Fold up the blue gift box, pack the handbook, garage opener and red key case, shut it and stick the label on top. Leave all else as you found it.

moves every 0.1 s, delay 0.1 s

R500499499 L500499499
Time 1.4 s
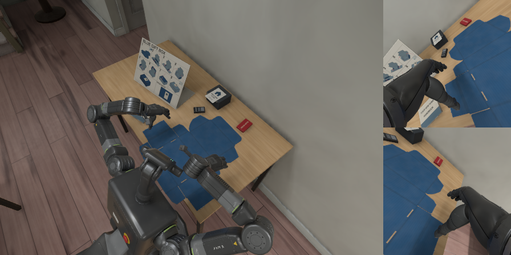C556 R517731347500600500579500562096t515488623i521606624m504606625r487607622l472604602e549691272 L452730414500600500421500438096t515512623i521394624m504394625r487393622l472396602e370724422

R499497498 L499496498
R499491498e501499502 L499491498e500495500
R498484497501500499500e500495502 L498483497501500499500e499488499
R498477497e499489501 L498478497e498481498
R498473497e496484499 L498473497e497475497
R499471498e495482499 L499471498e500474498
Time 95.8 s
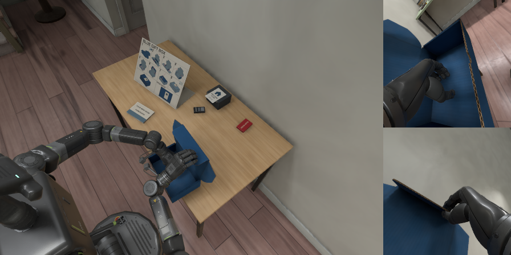C556 R495712357575530559523405518000t516539624i521552624m505553626r488552622l473551609e483724250 L470765360505600504421501561040t515480624i521426625m504426625r487426622l472424610e375719391

R502504502499500502500t501509497i500496499m500496498r500498499 Lt502504501i500494500m500494500r500493500l501493500
R501501501499500503500t500499500i500499500m500499500r500499500 Lt503512500i500488500m500488500r500488500l501488500
R499497500498500505500i500501500m500501500r500501500l500501500 Lt502520500i500485500m500485500r500484500l500485498
R497492498496500506500t500499500i500501500m500501500r500502500l500502500 Lt502521500l500491498
R494487496495500508500t500498500i500502500m500502500r500502500l500503500 L495512502t502522500
R491483494494501509500t500497500i500503500m500503500r500503500l500504500e506490504 L493505503l500497499
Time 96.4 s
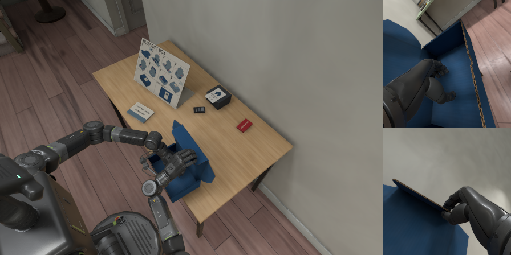C556 R494710356573535559528406521002t515537624i521554625m504554626r488553622l473552609e483724250 L471765359505600504421502561060t515486624i521411625m504411625r487410622l473410609e375719390

R487478493492501511500t500491500i500510500m500511500r500512499l500509500 L489490505t502521499
R482473491491500512500t500487500i500515500m500514499r500517500l500514500 L486468506498501498500
R478471488490499513500t500483500i500518500m500517499r500519500l500521500 L483449508496502494500t500501499
R477471485490500514500t500481500i500518500m500516499l499518501 L477448512495503492500t499493501
R479475484489498514500t500481500i500518500m500519500r500516500l499521500e504483517 L475458513494501490500t499492501
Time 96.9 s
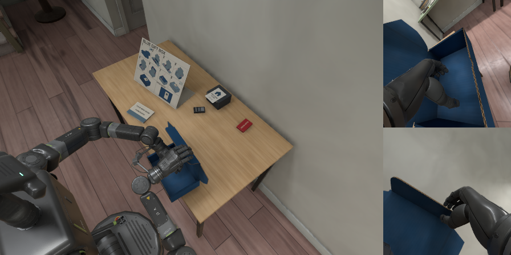C556 R486699351563557552546418534036t515521624i521572625m504571625r488573622l473572609e486717257 L465752362508600500422506562080t516505623i521410625m504410625r487409622l472407608e367715396

R484485483489494514500t500484500i500516500m500517500r500515500l501514500e506485506 L476471509495496490500t499494501
R489495482489490513500t500491500r500513499e508490491 L477483502495490490500
R493504480489487513500l501504499 L477491495495484491500
R494509479489485513500l500503499 L477496490495482491500
R493514478488484513500r500501500 L477498489496481491500
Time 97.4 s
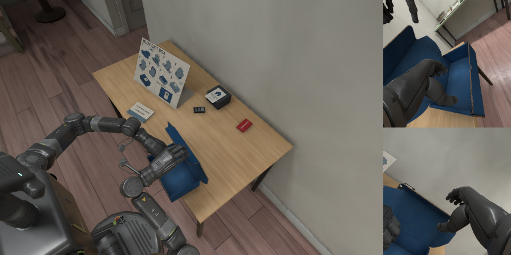C556 R479696343541579546556438556073t515503624i521591625m504591625r488591621l473590609e489713252 L454741364526597495416525549073t515498625i521410625m504410625r487409622l472407608e347714399

R492518479489484512500 L478499490496482491500
R491522483491486509500 L480500491496484492500
R489530486494488504500 L484503492497487494500
R487539489496489500500 L488506494498490495500
R484548490496488497500 L492510497499493497500e486508492
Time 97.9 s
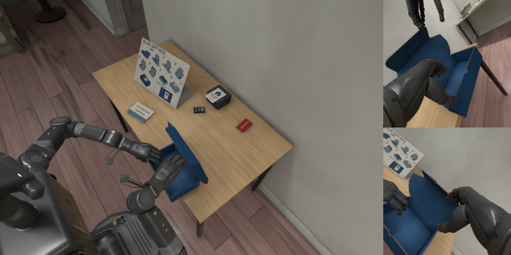C556 R474707334519590540547456576073t515503624i521591625m504591625r488591621l473592608e489717237 L445741360539592498411539524073t515498625i521410625m504410625r487409622l472407608e332719394

R483553491496488496500 L495514498499496498500e490506494
R481556490496487495500 L499516499
R482556490497487496500e485514464 L500517500500499500500
R486556492498489496500e484512468 L502517500
R492558495498493498500e482514474 L502517501
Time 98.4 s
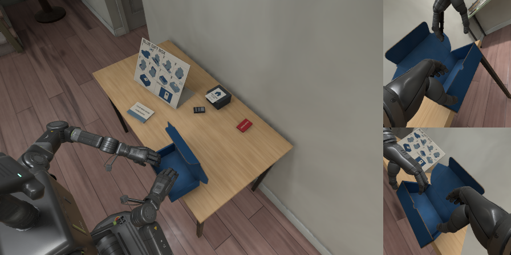C556 R466731330518591538529458586073t515503624i521591625m504591625r488591621l473592608e483725223 L443748360542591499411541518073t515498625i521410625m504410625r487409622l472407608e329721392

R500553500499496499500e484514483 L504516502
R508542505e489510491 L508512505
R518526509 L517508508
R528512512500499500500 L526504511500499500500
R536503513 L533502512500498500500
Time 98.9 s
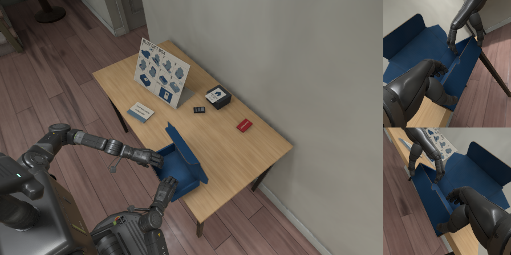C556 R467754331517591538521459589073t515503624i521591625m504591625r488591621l473592608e477730216 L447755362542591500411541518073t515498625i521410625m504410625r487409622l472407608e331724391

R541499513500498500500 L537500512500497500500
R541499512500497500500 L538499511500497500500
R542498512500497500500 L538499510500497500500
R542499512500497500500 L539499510500497500500
R541499513 L539499510500497499500
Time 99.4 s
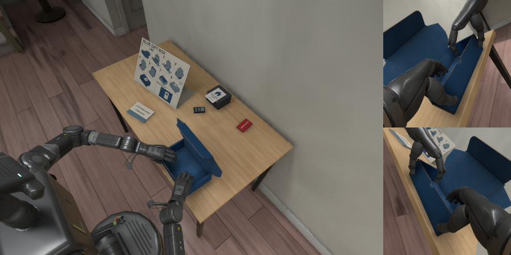C556 R486755337515591538518459590073t515503624i521591625m504591625r488591621l473592608e484722219 L465755368541591501410541514073t515498625i521410625m504410625r487409622l472407608e347728390

R540498512501498500500e515478512 L537498510501497499500
R535497510501498500500e514478512 L532498508
R525496505500498500500e510482508 L521497504500498500500
R508496500e504492502 L507496500
R498496498 L498495498
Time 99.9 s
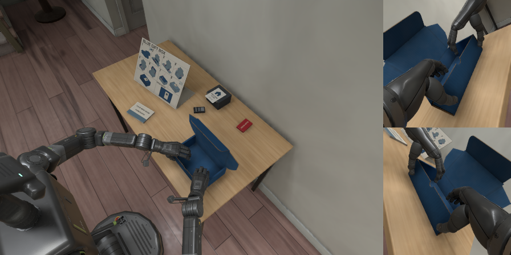C556 R504755343514591539515459590073t515503624i521591625m504591625r488591621l473592608e490712224 L481755372541591503409541511073t515498625i521410625m504410625r487409622l472407608e363729388

hold
hold
hold
hold
hold
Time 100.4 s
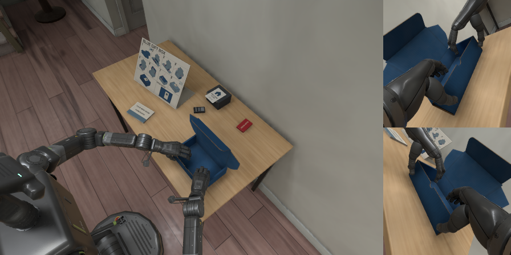C556 R504754342514591539514459590073t515503624i521591625m504591625r488591621l473592608e490712224 L481754372541591503409541510073t515498625i521410625m504410625r487409622l472407608e363729388

hold
R497498498 L498498499
R496497498
L498498500
hold
hold
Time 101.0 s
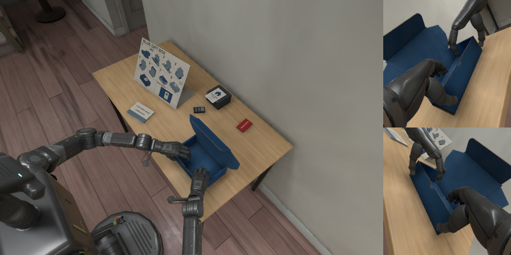C556 R503754342513591539514459590073t515503624i521591625m504591625r488591621l473592608e490712223 L481754372542591503409541510073t515498625i521410625m504410625r487409622l472407608e363729388

hold
R496495497 L495495497t500503500i500496500m500496500r500496500l500497499
R492489494 L492489494t500509500i500490500m500490500r500491500l500493497
R490474492 L490475492t500514498i500489500m500485500r500486500l499489495
R490462491 L488462493i500491500r500489500l500492496
R494460482499504501500 L480460498500497501500i500494499l500495497
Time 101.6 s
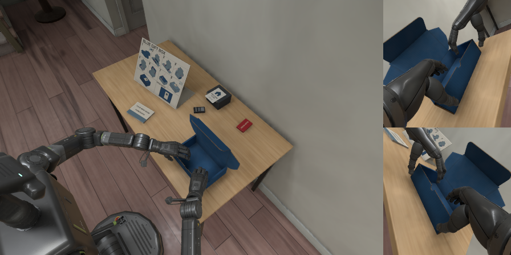C556 R501750340514591539514459590073t515503624i521591625m504591625r488591621l473592608e490711221 L479750370541591503409541510091t515506624i521401625m504400625r487400622l472401605e361728388

R498471470498509502500 L469470504499493504500
R503484456497513504500 L456484509498488506500t500501500
R505494446496516504500 L447494512497486507500
R506499441495518505500 L443500514496485507500
R505500441495518505500 L442501515496484508500
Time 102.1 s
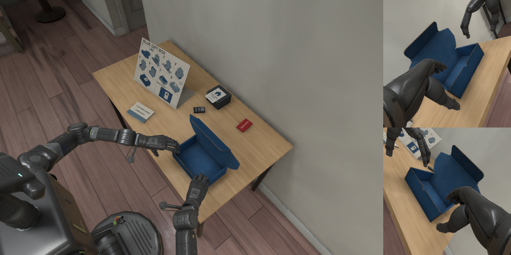C556 R501738324516593534530463588073t515503624i521591625m504591625r488591621l473592608e488705207 L462738372535593506407535497096t515513623i521395624m504394625r487394622l473398604e351725393

R506501442495518505500 L442501515496484508500e454482506
R506501442495518505500 L444501514497485508500e455478506
R506500442495518505500 L453501512497488507500
R506501444495517505500 L465502508498491505500
R506500455496513504500 L481501505499495503500
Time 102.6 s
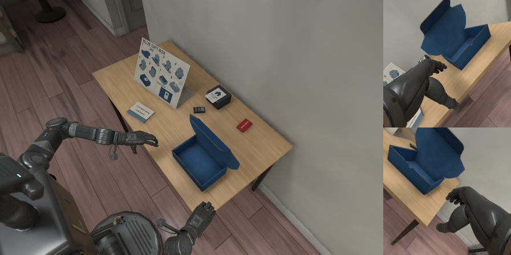C556 R504738294516596521558473577073t515503624i521591625m504591625r487591621l473592608e480694186 L435738379522597508407524471096t515512623i521395624m504394625r487394622l473398604e329717395

R504500469497509503500
R502500485498505502500
L501500501
hold
hold
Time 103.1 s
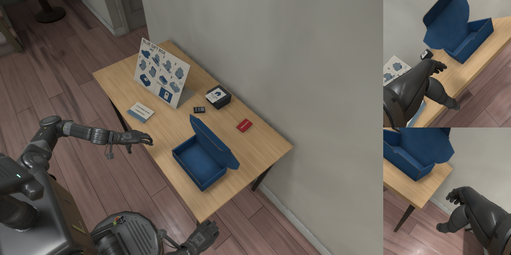C556 R506738280514598515570479568073t515503624i521591625m504591625r488591621l473592608e474685178 L430739380519598508408521467096t515512623i521395624m504394625r487394622l473398604e325714395

hold
hold
hold
R501500501 L501500501
hold
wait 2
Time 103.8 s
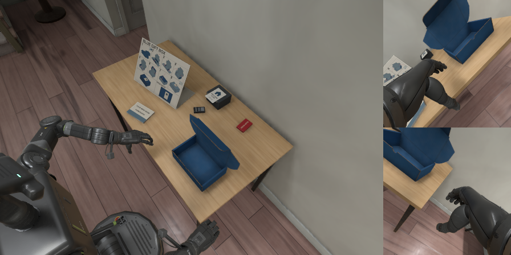C556 R506739280514598515570479568073t515503624i521591625m504591625r488591621l473592608e474686178 L430739380519598508408521467096t515512623i521395624m504394625r487394622l473398603e325714395

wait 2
B506502499
B518506496
L501501503 B532511493
B545515491
B554517489
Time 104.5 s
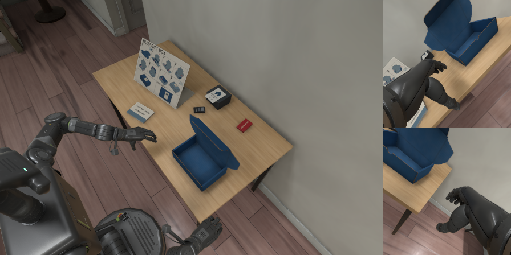C556 R513738288515598515571479567073t515503624i521591625m504591625r488591621l473592608e480686188 L438739389520598508407521469096t515512623i521395624m504394625r487394622l473397603e335714406

B557518488
B558519488
B555518488
B549516489
B539512492
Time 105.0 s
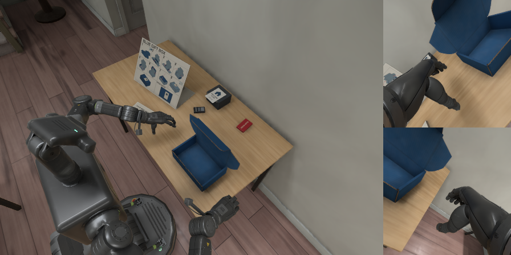C556 R532739308515598513574480564073t515503624i521591625m504591625r488591621l473592608e493686208 L462739412520598506406521473096t515512623i521395624m504394625r487394622l473397603e358714433

B526508495
B512504498
hold
hold
hold
